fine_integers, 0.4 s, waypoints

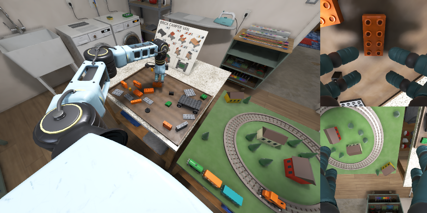R 545 -164 1301, 0 0 -100, 0 100 0, 112, tips 19 -66 131, 19 66 131, -19 66 131, -19 -66 131. L 553 423 933, 1 0 -100, 81 58 1, 32, tips 19 24 109, 19 -24 109, -19 -24 109, -19 24 109. Base. Head 40 53. Camera 111 50 1408, 46 39 -80, 64 -76 0
54487,-16429,130120,-11,-31406,16,11170,1858,-6587,13115,1857,6572,13120,-1857,6572,13120,-1857,-6571,13121,55347,42330,93293,14370,27875,67,3234,1858,2418,10872,1857,-2436,10868,-1857,-2441,10862,-1857,2426,10876,0,0,0,7005,9187

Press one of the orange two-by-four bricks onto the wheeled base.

54564,-16497,130059,-13,-31410,11,11170,1858,-6583,13117,1857,6567,13123,-1857,6567,13123,-1857,-6567,13123,54070,43982,92318,14655,27860,-28,3265,1858,2412,10829,1857,-2444,10857,-1857,-2447,10852,-1857,2473,10901,12,2,2,7001,9182
